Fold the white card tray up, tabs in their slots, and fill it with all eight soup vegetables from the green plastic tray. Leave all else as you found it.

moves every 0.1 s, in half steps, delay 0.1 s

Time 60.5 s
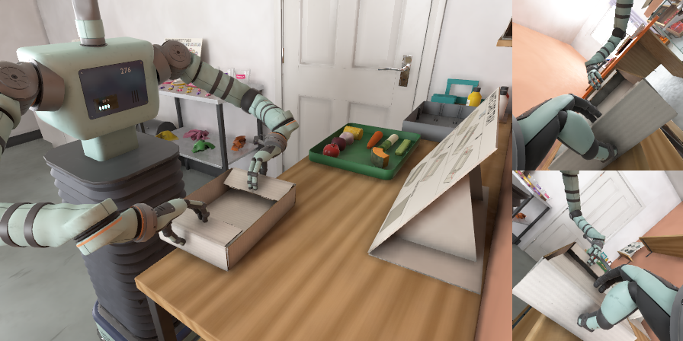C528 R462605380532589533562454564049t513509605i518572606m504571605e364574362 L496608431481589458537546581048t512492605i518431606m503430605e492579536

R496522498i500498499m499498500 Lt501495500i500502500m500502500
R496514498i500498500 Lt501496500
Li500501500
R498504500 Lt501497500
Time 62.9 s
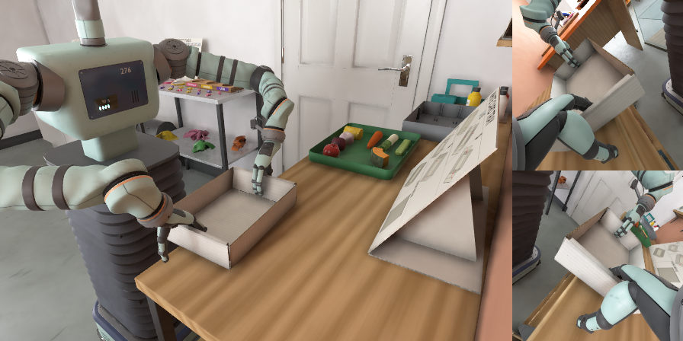C528 R456612373491599491569513572061t513507605i518579604m504582605e374556357 L501611440505599511541488590062t512493605i519420605m504417605e502558527

Ri498477500m499470496 Li498528498m500531495
Ri499477499m500470495 Li498527497m500530494
Ri499479498m500473494 Li499523497m500526494
R490500487m500473494
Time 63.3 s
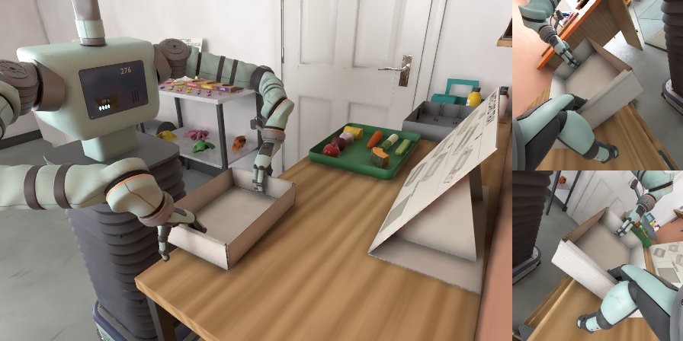C528 R456611374491599491568513572054t513507605i518573605m504575605e374556357 L501611440505599511541487590052t512493605i518429605m503427605e502558527

R493498487m500473493 L512498514502500498500i499522497m500525494
R510488497 L530488520m500525494
R530482506i499480498m500472493 L549482528
R546488516498504502500m500472493 L566488534502500498500
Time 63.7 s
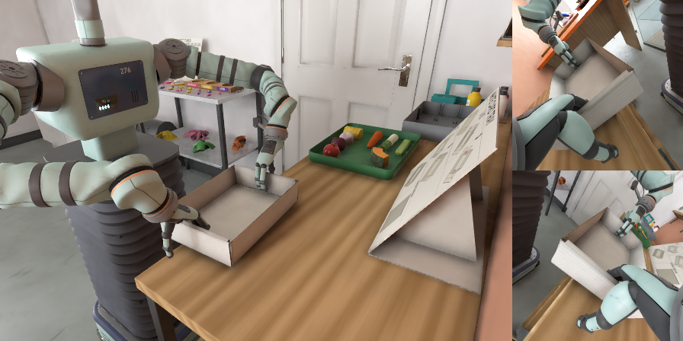C528 R461609376491599492568512572053t513507605i517572605m503574605e378556358 L505609441505599511542487590050t512493605i518431605m503428605e503557528

R558496523496506502500m500472492 L580498540502502498500i499520497
R569498526496506500500 L590500543
R575500531498506500500 L595500546502500498500i499519497
R577500533 L599500546502502498500i499518497
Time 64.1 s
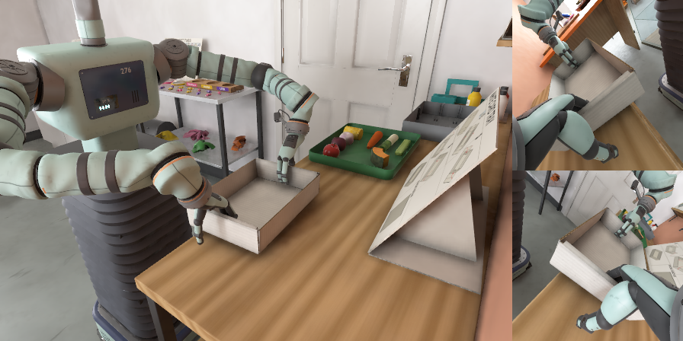C528 R477609384490599492570513570049t513507605i517568605m503570605e394556365 L522609447505599512544487589048t512493605i517433606m503430605e503556528

R577500533496506500500i500485498 L597500544i499517497
R571500529496506500500i500487498 L588498543500500496500i500516498m501521494
R561500526498506500500i500489498m501478493 L580500540500500496500i500514498m501520494
R548506520i500490498m501480493 L566508534502500496500i500513498m501518494
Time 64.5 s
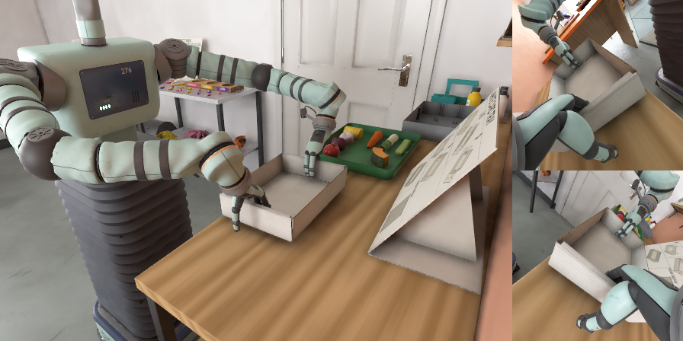C528 R494609393489599492572513568046t513507605i517566605m503567605e411556378 L540609454505599511546488588046t512493605i518435606m503432605e503556523

R535514510i500492499m501481494 L549512526502500496500i499512498m501517495
R514516500i500493499m501482494 L528514519i499510498
R500514496498502498500t500498500i500496500m501484496 L507514511500500498500i499509499m500515496
R503508506503494492500t500496500i500500501m500488497 L491506495494508501500t500504500i499504499m500510497
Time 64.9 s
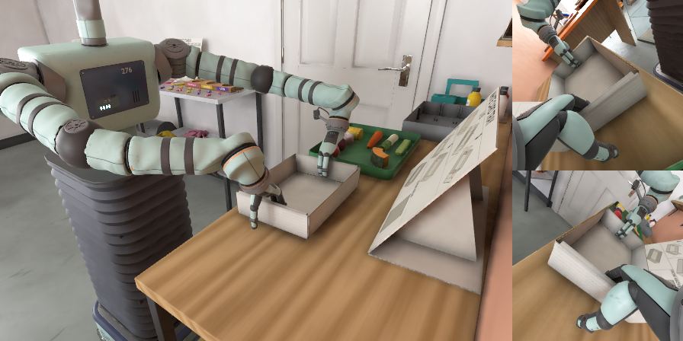C528 R500612396490599491572513568046t513507605i518565605m504566604e417557385 L546612456505599511547488587045t512493605i517436605m504434605e503557518

R508502517509488489500i500503501m500490498 L482500484489512505500i500501500m500508498
R506498515507492493500i500507501m499495499 L485498488492508503500i500497500m500503499
Ri500509500m500504501 Li501490501m500496501
Ri500507500m500515503 Li501488500m500487502
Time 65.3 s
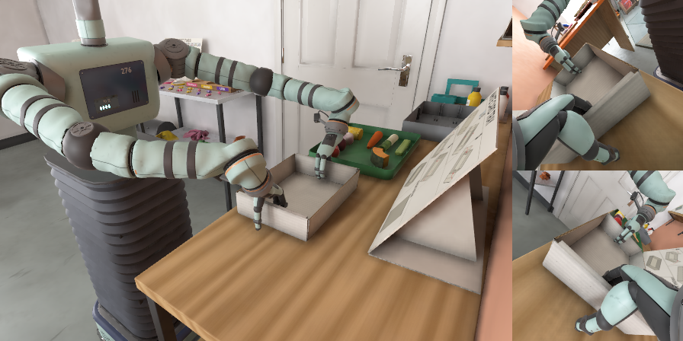C528 R502613399495600495569507572048t513504605i518571606m504559603e418558387 L545613454504600506553493585046t512496605i517434605m504440603e502558516

Ri500505499m500516502 Lm500486502
Rm500512501 Lm500489501
Li500498500
R494496499 L494496499
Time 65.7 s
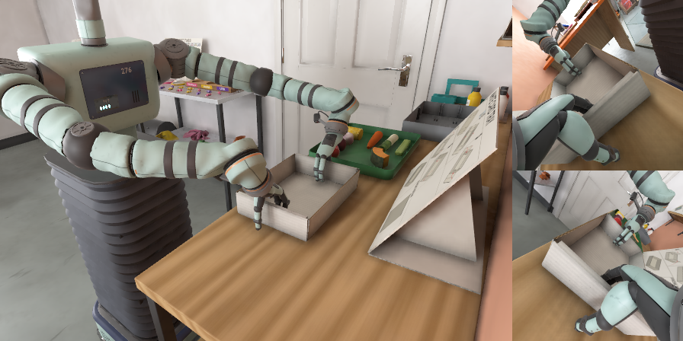C528 R502613399495600495569507572059t513503605i518575605m504575605e418558387 L544613454504600506553493585058t512497605i518425605m503425605e502558516

R492496499
R492496501
hold
hold
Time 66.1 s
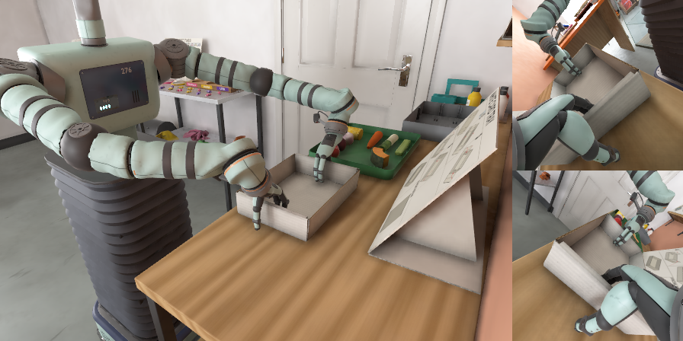C528 R502613399495600495569507572059t513503605i518576605m504575605e417558386 L544613454504600506553493585059t512497605i518425605m503425605e502558516

R488458503511502489500 L494458503487502508500
R477422503520504480500e451494438 L495420509476504515500
R471414490516502484500 L502412518483504510500
R470426478 L511426524
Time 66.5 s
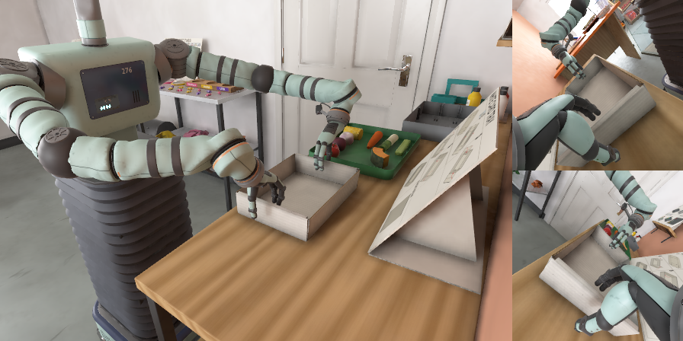C528 R499600398505600504570494571059t513503605i518576605m504575605e409556376 L544600456497600494554506584059t512497605i518425605m503425605e503555521

R473456475 L519458528500500502500
R479488475 L519488526
R488510484 L508510515
R495520495 L500520504
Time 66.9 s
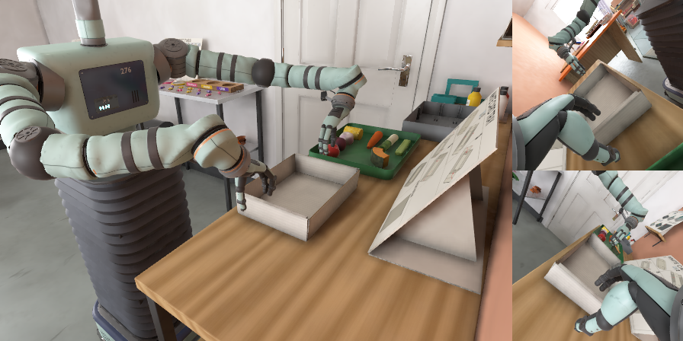C528 R495597394505600505570493571059t513503605i518576605m504575605e405555372 L548596460496600494555507584059t512497605i518425605m503425605e504552520

R496524502 L496524500
R496524502 L494522499
R496524502 L494522499
R496526502 L496526502
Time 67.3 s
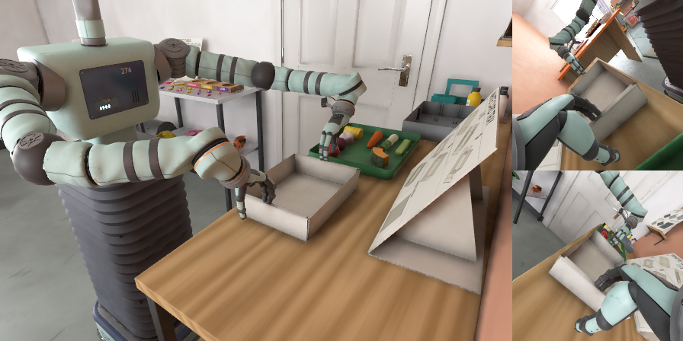C528 R495601394506600506570492571060t513503605i517576605m503576604e405558373 L548601460496600493554508584059t512497605i518425605m503425604e503554518

R498526500m500500501 L498526502
Lm501499503
Ri501498501
Rm501499503 Lm501499504
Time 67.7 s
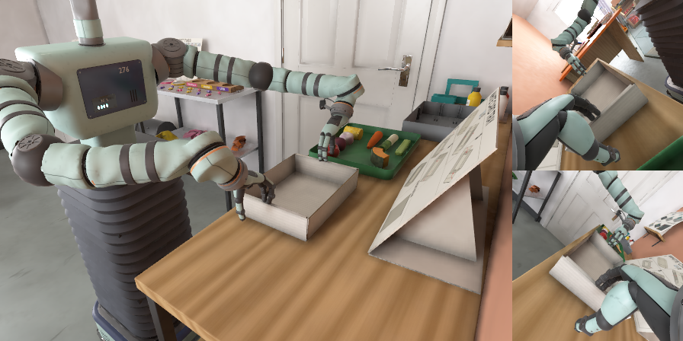C528 R494601394508599507570490571060t513503605i518577605m503576603e405559374 L547601460496600491554510584059t512497605i518425605m503425603e503555517

Rm501500504
R500516498t500497500i500500501m501503504 L502514502t501503500i500497500m501496504
R500480500i500501500 L502478502i500496500m501495504e505482513
R498440500495500507500i500501500m500504503 L500436500506500499500t500502500i500496500m501494504e507464523
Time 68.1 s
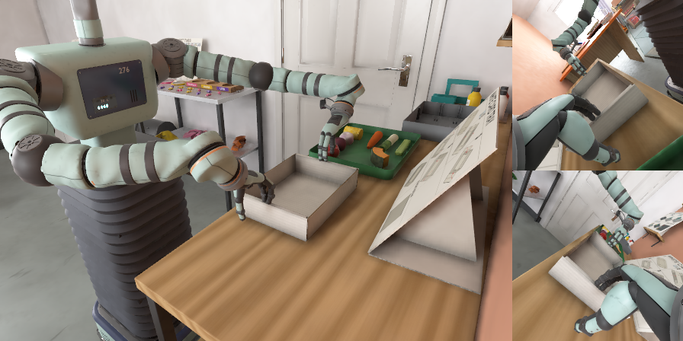C528 R494600394507600506570491571063t513501605i518577606m504577606e405558373 L548600460496600492554509584064t513499605i518422605m504422606e503554518

R485408494498506504500 L486408502504490498500t500501500i500499500m500498500e506460553
R457406487498512502500m499500499 L463408510504478498500m500501498
R428432479498520502500m500499498 L448436512502470498500i500501500m500502498
R411460467500528502500e416468448 L446462510502466500500
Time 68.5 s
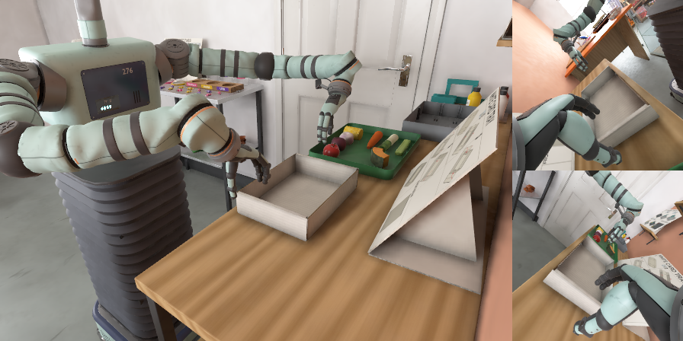C528 R487583391505600504576494564065t513500605i518577606m503579606e396548364 L543583461498600495542506591065t513500605i518421605m504421606e504546534

R408480459502532504500e405472452 L449480508502466502500
R410488457502532504500 L453486506502464502500
R410488459500532504500 L453490506502464500500
R408486461500532504500 L451488508502466500500
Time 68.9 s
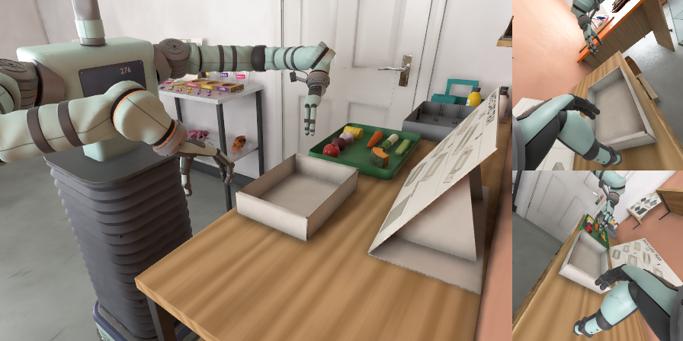C528 R467579382504600502590495544065t513500605i518577606m504578605e374542355 L532580463499600496515504599065t513500605i518422605m504422606e500542549

R406486461500532504500 L448488510502466500500
R404486460502532504500 L450488510502464500500
R406488461502532504500 L451488508502466502500
R408488459500532504500 L451490508502466502500
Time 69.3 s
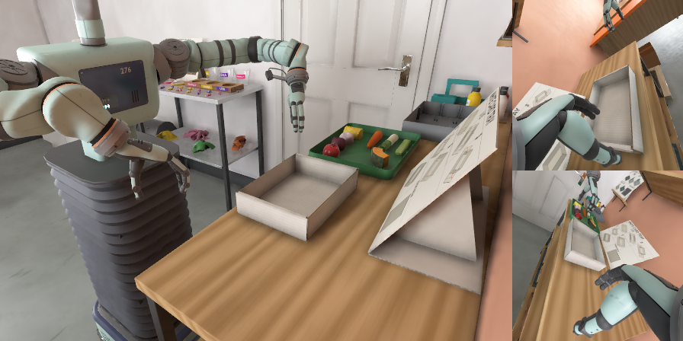C528 R447577373503600501598497520065t513500605i518577606m504578605e351534353 L522578465500600498489502599065t513500605i518422605m504422606e497535558

R408486459500532504500 L453490508502464500500
R408486459500532502500 L453488508502464500500
R408486461500532502500 L450488510502466500500
R414486463500530504500 L455490509502468500500
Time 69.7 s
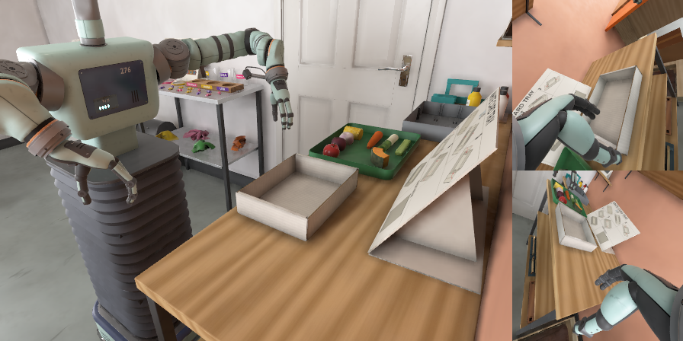C528 R427574364502600500600498496065t513500605i518577606m504578605e330523360 L511576467501600499463501593065t513500605i518422605m504422606e494529562

R446492477500520504500 L473494505502478502500
L492496501
hold
R502498500
